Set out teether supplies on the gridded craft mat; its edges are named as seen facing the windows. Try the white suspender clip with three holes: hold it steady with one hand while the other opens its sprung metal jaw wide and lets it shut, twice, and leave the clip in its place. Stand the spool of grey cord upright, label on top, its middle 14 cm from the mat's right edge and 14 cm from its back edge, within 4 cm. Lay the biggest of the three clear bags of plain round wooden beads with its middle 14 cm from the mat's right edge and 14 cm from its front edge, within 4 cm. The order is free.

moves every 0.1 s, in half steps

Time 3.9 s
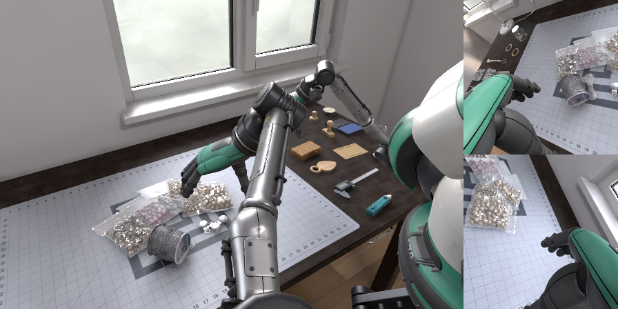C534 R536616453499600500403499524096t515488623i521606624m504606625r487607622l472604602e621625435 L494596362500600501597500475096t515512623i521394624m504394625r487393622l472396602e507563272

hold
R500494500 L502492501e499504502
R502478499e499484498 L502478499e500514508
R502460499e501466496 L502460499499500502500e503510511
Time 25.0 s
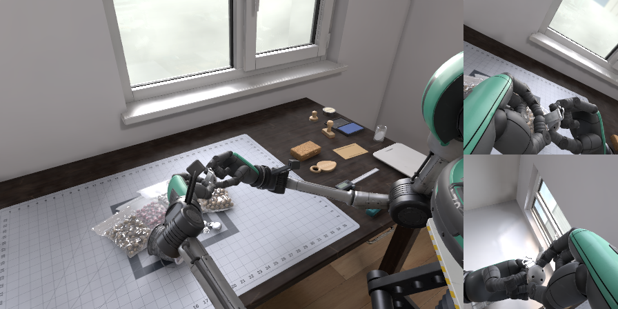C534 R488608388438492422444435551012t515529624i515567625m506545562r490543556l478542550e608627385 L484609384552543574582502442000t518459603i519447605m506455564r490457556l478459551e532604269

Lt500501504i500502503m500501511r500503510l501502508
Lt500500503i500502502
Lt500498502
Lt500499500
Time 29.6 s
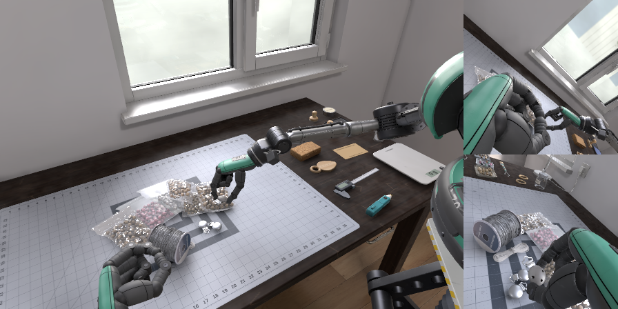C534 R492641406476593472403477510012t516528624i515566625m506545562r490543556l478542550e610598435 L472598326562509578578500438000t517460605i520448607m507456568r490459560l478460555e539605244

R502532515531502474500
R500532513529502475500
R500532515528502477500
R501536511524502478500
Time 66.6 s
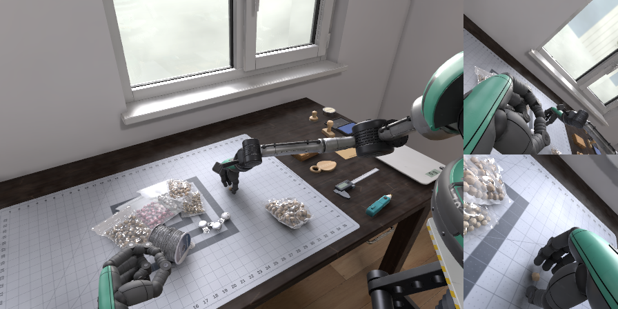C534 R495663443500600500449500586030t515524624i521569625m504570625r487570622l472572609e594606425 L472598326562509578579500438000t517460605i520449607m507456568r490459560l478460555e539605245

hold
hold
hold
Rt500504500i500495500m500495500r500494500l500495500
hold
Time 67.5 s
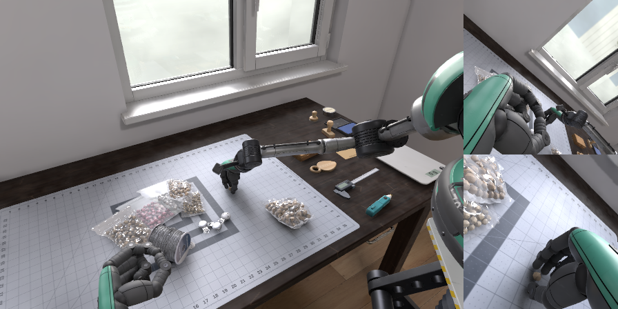C534 R495663443500600500449500586017t515530624i521562625m504562625r487561622l472564609e594606425 L472598326562508578579500438000t517460605i520449607m507456568r490459560l478460555e539605245

Rt500504500i500495500m500495500r500494500l501495500
Rt500504500i500495500m500495500r500494500l500495500
Rt500504500i500494500m500494500r500494500l500496500
Rt500505500i500494500m500494500r500494500l500496500
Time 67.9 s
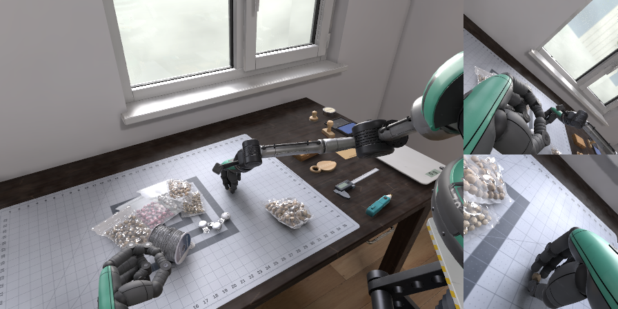C534 R495663443500600500449500586010t515532625i521558626m504556626r487553622l472558609e594606425 L472598326562508578579500438000t517460605i520449607m507456568r490459560l478460555e539605245

Rt500502499i500493499m500494499r500494500l500495500
Rt500502499i500492498m500494499
Ri500491498m500493499l500495500
Rt501506499i499496499m501500500l500495500
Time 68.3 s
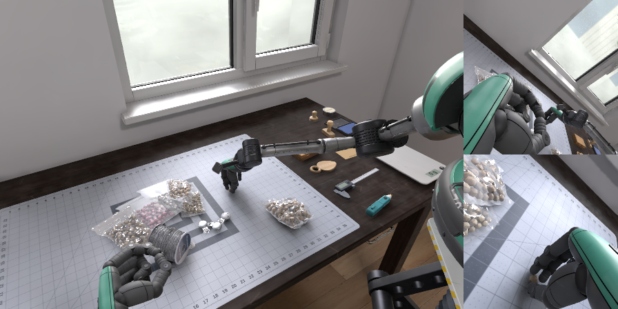C534 R495662443499600500449500586007t514529625i522553626m504549625r487548622l472553609e594606425 L472598326562508578579500438000t517460605i520449607m507456568r490459560l478460555e539605245

Rt502511498i499495498m501500499
Rt502513497i499494497m500500499
hold
Rt503507499m500499500
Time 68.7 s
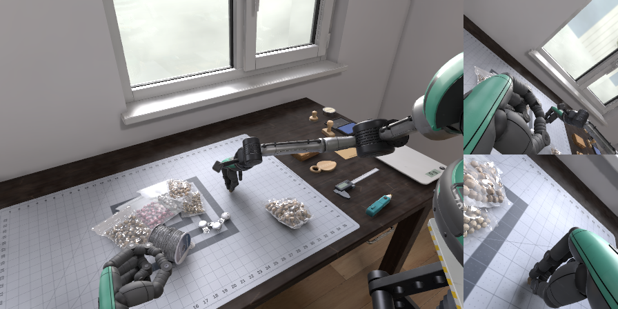C534 R495661443499600500449499586000t513536623i521547624m504549624r487547622l472549609e594606425 L472598326562508578578500438000t517460605i520449607m507456568r490459560l478460555e539605245

R502510501t504507499
R502502501i500499499m500499500
R502492499
R503482497t503505499m500498499
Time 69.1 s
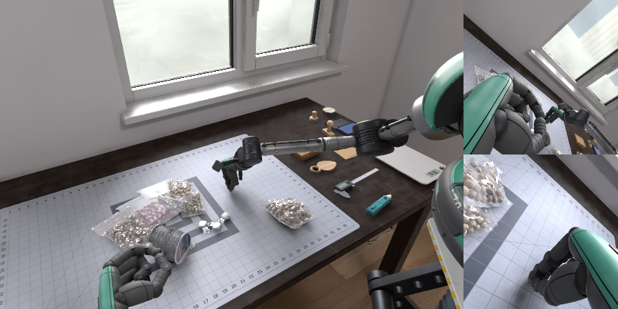C534 R495661443500600500449500586000t512539623i521544623m504549625r487547622l472549609e594606425 L472598326562508578578500438000t517460605i520449607m507456568r490459560l478460555e539605245

R504478495t503505499i500501500m500497499
R506480494
R504488495
Rt504506499i499500500 L500500500
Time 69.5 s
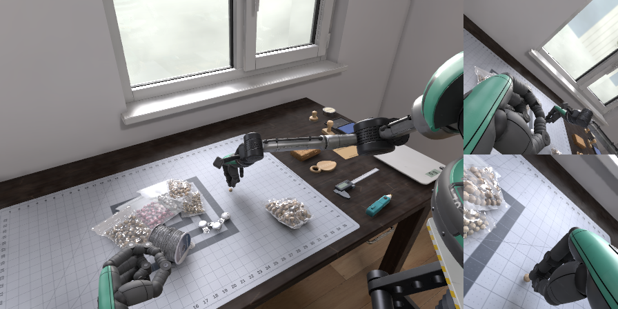C534 R496657442500600500449500586000t512539623i521544623m504548625r487547622l472549609e595605426 L472598326562508578578500438000t517460605i520449607m507456568r490459560l478460555e539605245

Rt504503500i500504501m501501500r500503500l500504500
R500500500
Ri501503501
Rt503501500i501506502m500499499
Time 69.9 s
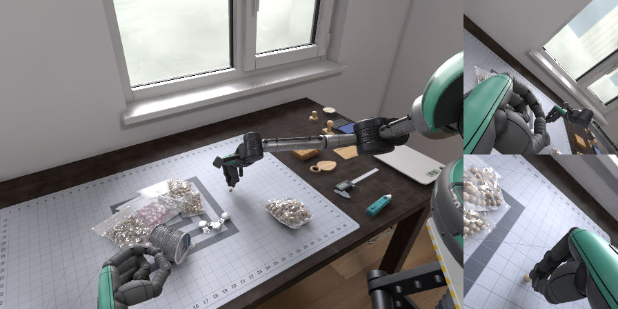C534 R496657442500600500449500586000t512539624i521546624m504550625r487550622l472552609e595605426 L472598326562509578578500438000t517460605i520449607m507456568r490459560l478460555e539605245

Rt502490502i501520505m500493492r501497497l501500500
Rt500474503i499538504m501487475r503487482l506492493
Rt501458501i497549500m502491459r504484461l510483475
Rt502461498i497541496m501499461r502493452l507485459
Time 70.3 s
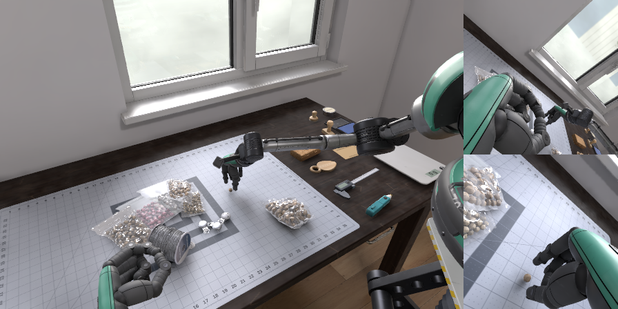C534 R496657442500600500449500586026t513517627i520578629m506537600r490537603l478543601e595605426 L472598326562508578578500438000t517460605i520449607m507456568r490459560l478460555e539605245

Ri495525495r500503464l502495462
Rt501486497i496513496l499503475
Rt500493498m500502497l499503491
Rm500502497l500501496
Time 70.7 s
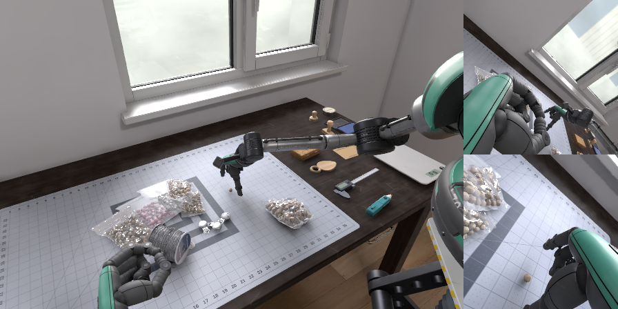C534 R496657442500600500449500586069t515489623i515605624m506542577r490540567l479539561e595605426 L472598326562508578578500438000t517460605i520449607m507456568r490459560l478460555e539605245

Rr500500499
Rt500509501i500495501l500500499
Rt500515502i500489502l500500499
Rt500515499i500489501
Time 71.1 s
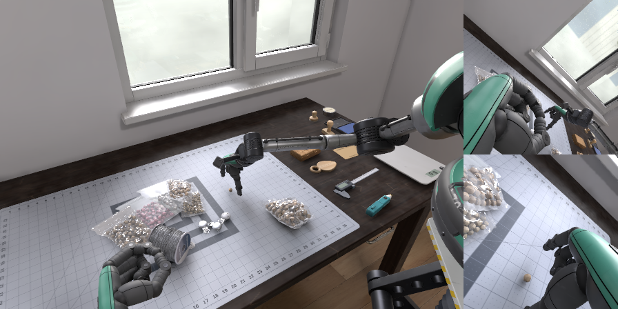C534 R496657442500600500449500586061t515496624i515600625m506543574r490540567l479539560e595605426 L472598326562508578578500438000t517460605i520449607m507456568r490459560l478460555e539605245

Rt500513493i500487496
Rt500512486i500489491
Rt501511484i501488484
Rt501509488i501489486
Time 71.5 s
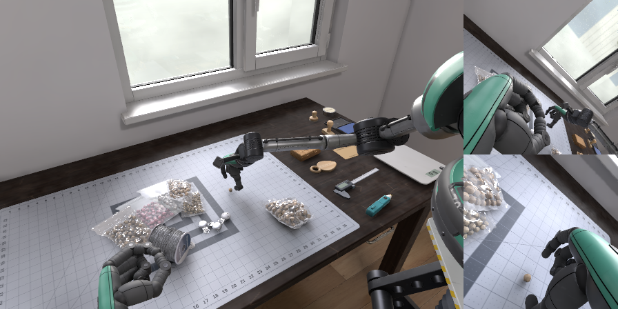C534 R496657442500600500449500586035t516513612i515583617m506543574r490540566l479539559e595605426 L472598326562508578578500438000t517460605i520449607m507456568r490459560l478460555e539605245

Rt501511494i501490491
Rt501510498i501489497
Rt501504500i501494500
Ri500495500
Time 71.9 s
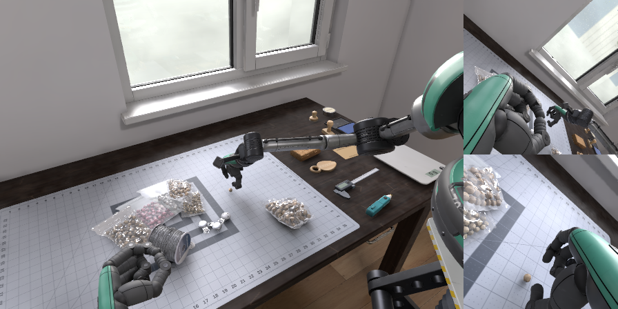C534 R496657442500600500449500586018t517524607i517570608m506543574r490540566l479539559e595605426 L472598326562508578578500438000t517460605i520449607m507456568r490459560l478460555e539605245

Rt500499500i501496500
hold
Rt500503500i500498500
hold
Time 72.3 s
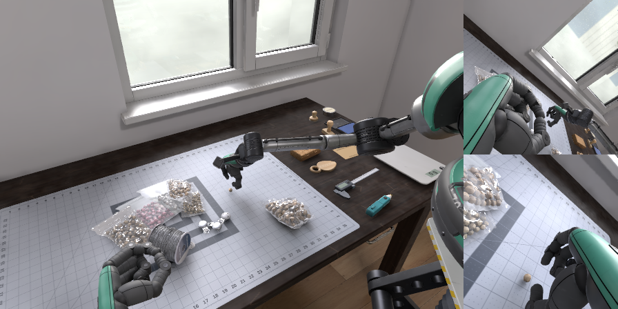C534 R496657442500600500449500586017t517523607i518567608m506543574r490540566l479539559e595605426 L472598326562508578578500438000t517460605i520449607m507456568r490459560l478460555e539605245

Rt500503499i500497499m500500499r500501499
Rt500501500i500500499m500501500r500501500
Rt500501499i500498499
Rt500501500i500501500m500500501
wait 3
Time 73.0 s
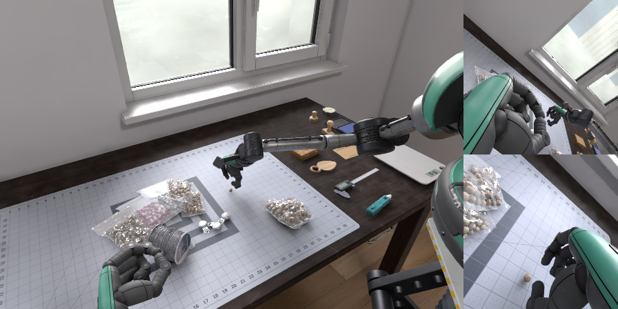C534 R496657442500600500449500586013t517527606i518566607m506543574r490541566l479539559e595605426 L472598326562508578578500438000t517460605i520449607m507456568r490459560l478460555e539605245

R500506500
R500514500
R501526502
R499534502
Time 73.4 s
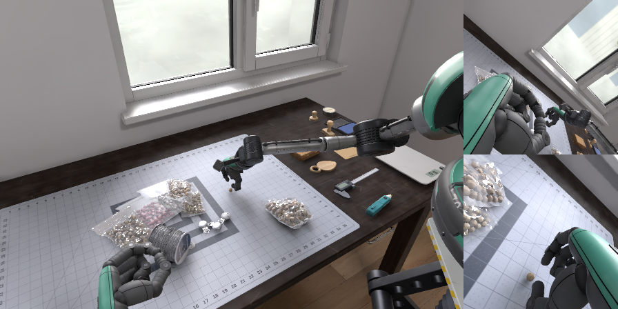C534 R496661442500600500449500586013t517527606i518566607m506543574r490541566l479539559e595606426 L472598326562508578579500438000t517460605i520449607m507456568r490459560l478460555e539605245

R499534502
R500526500
R502520501
R502516501e498500501
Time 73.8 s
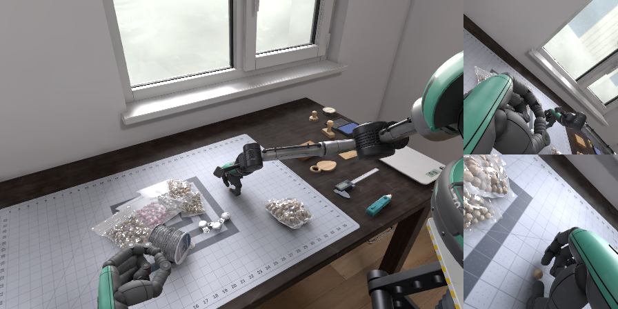C534 R496666442500600500449500586013t517527606i518566607m506543574r490541566l479539559e595607424 L472598326562509578579500438000t517460605i520449607m507456568r490459560l478460555e539605245

R500512500
R500508500
hold
hold
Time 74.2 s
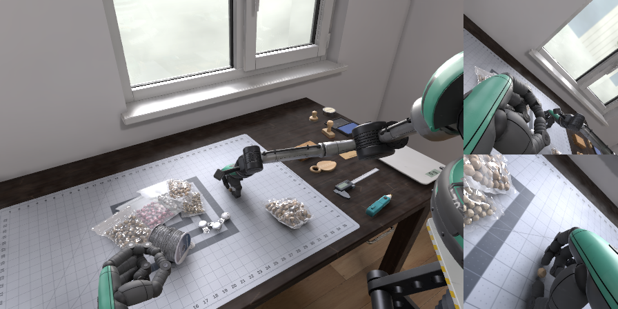C534 R496668442500600500449500586013t517527606i518566607m506543574r490541566l479539559e595607424 L472598326562509578579500438000t517460605i520449607m507456568r490459560l478460555e539605245

hold
Rt501502500i500498500
Rt500505500i500496500
Ri500496500
Rt500504500i500495500
Ri500495500
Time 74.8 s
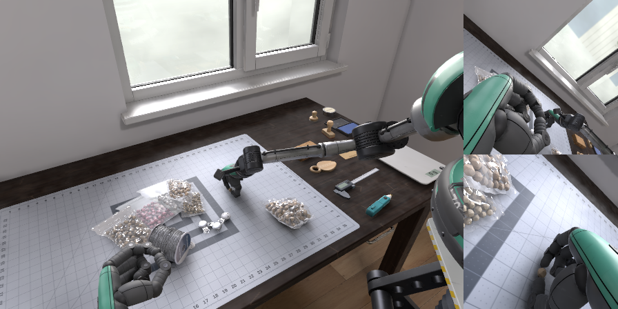C534 R496668442500600500449500586006t517532606i518563608m506543574r490541566l479539559e595607424 L472598326562508578579500438000t517460605i520449607m507456568r490459560l478460555e539605245

hold
Rt500502500i500497500
Rt500503500
Rt500500499i500498499r500500499
Rt501503498i501495498m500500497r500500497l500501498
Rt501502499i501497499m500501500r500500499l500501500
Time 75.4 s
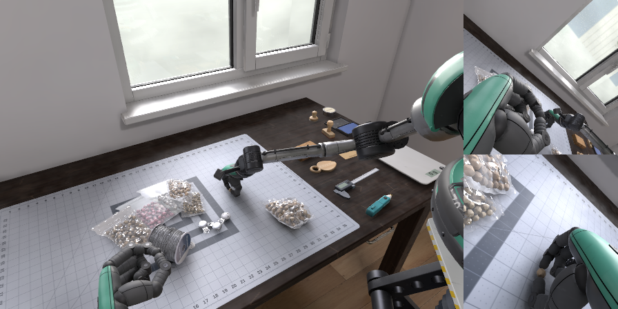C534 R496668442500600500449500586005t517532606i518561608m506543574r490541565l479539559e595607424 L472598326562508578579500438000t517460605i520449607m507456568r490459560l478460555e539605245

Rt501504498i501495498m500500498r500500498l500501498
Rm500500497r500500497l500500498
Rt500504498
Rm500500497r500500497l501500498
Rm500500497r500500497l501501498
